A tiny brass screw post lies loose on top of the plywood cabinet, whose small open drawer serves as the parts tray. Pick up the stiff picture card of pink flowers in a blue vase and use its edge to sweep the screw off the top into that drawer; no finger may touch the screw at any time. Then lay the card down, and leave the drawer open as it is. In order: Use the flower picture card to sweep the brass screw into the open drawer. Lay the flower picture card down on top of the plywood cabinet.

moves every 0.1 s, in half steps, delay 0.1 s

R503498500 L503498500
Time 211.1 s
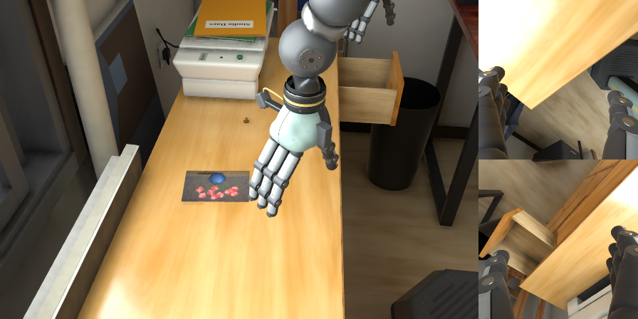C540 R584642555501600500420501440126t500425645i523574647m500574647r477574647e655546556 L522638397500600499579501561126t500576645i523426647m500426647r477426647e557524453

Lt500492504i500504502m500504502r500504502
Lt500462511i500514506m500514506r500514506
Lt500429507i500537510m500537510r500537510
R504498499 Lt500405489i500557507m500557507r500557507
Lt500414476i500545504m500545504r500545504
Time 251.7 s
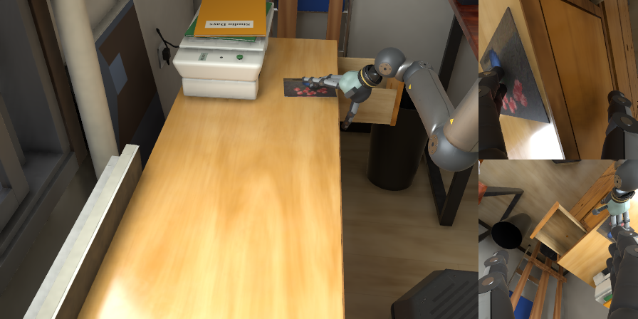C540 R616607579501600500420501440126t500425645i523574647m500574647r477574647e689523565 L561701552446576536564564458126t500576645i523426647m500426646r477397629e608662450

L499500499m500505502e424482486
Le430482487
L501500499500500497500t500499500e438480487
Li500503501m500503501e447480487
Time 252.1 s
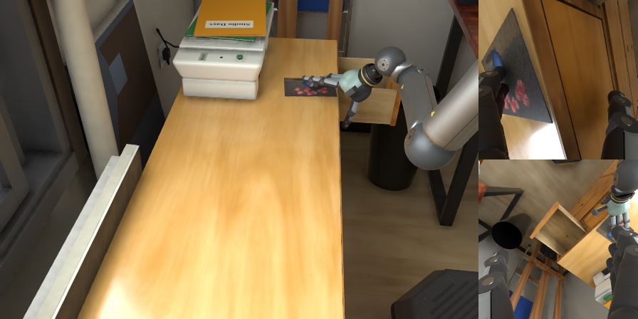C540 R616607579501600500420501440126t500425645i523574647m500574647r477574647e689523565 L561701552446577535564564458126t500576645i523428647m500428647r477397629e593658448

L501502499i500502501e454480489
Le461484490
L501500499e468484492
L503500500i500501500m500502501e472484493
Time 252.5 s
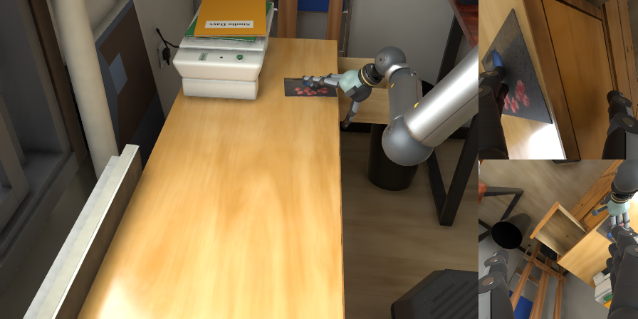C540 R616607579501600500420501440126t500425645i523574647m500574647r477574647e689523565 L561701552446577535564564458126t500575645i523427647m500427647r477397629e581653445

L504498499e476486495
L506484497e485490495
L514468495e492494497
L527450494499502499500i500499500m500499500e491494503
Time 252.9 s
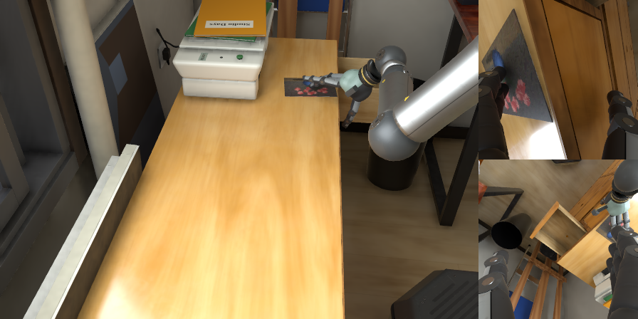C540 R616607579501600500420501440126t500425645i523574647m500574647r477574647e689523565 L561700552447577535564564458126t500575645i523428647m500428648r477397629e574649444

L545442493i500498500m500498499
L568446491m500498499
L578458490
L575468490
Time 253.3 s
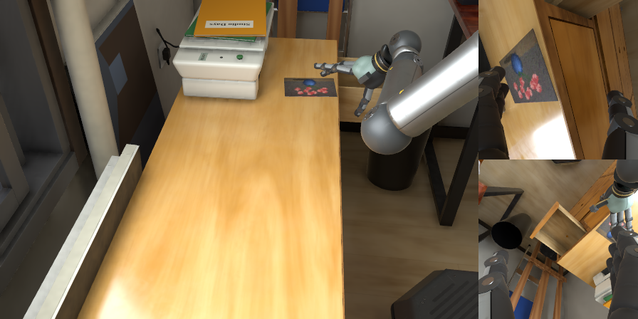C540 R616607579501600500420501440126t500425645i523574647m500574647r477574647e689523565 L570689550447577535564563457126t500575645i523426647m500427647r477397629e570646447

L563476491
L545484493
L531490495
L516494496
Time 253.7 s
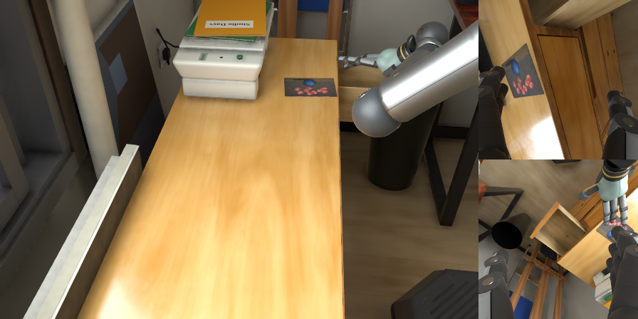C540 R616607579501600500420501440126t500425645i523574647m500574647r477574647e689523565 L583683548447577535564564457126t500575645i523426647m500427647r477397629e567641454

hold
L501498499
hold
hold
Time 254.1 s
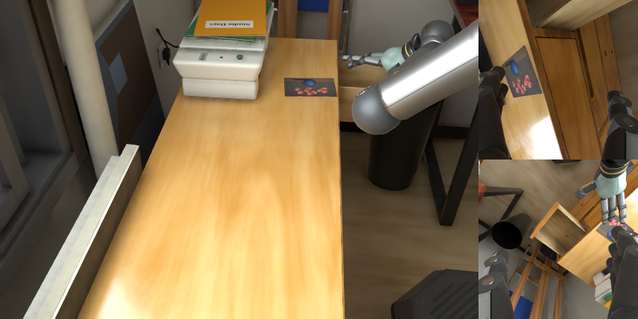C540 R616607579501600500420501440126t500425645i523574647m500574647r477574647e689523565 L585683548447577535564563457126t500575645i523426647m500427647r477397629e567641455

hold
hold
hold
hold
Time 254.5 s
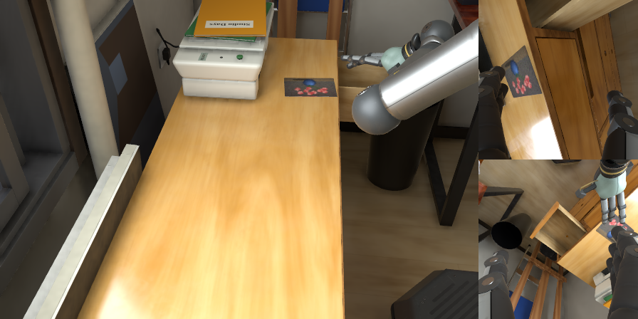C540 R616607579501600500420501440126t500425645i523574647m500574647r477574647e689523565 L585683548447577535564563457126t500575645i523426647m500427647r477397629e567641455

hold
hold
hold
hold
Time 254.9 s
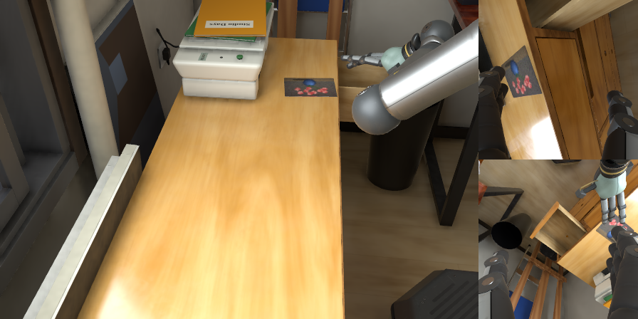C540 R616607579501600500420501440126t500425645i523574647m500574647r477574647e689523565 L585683548447577535564563457126t500575645i523426647m500427647r477397629e567641455

done
